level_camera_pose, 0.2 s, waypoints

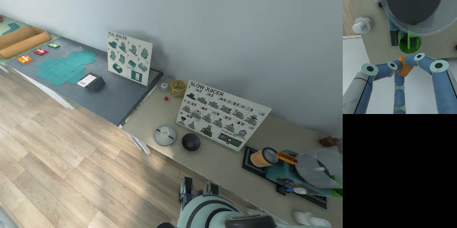R 667 421 -33, 9 99 4, 87 -10 48, 12, tips 0 -3 144, 17 8 145, -18 10 145. Base. Camera 1462, 0 85 53, 100 0 0
R667605242509599504587490548012t500500500i500500500m500500500 B500500500

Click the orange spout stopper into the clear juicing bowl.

R660598248509600503594491533027t500524481i464481470m537480471
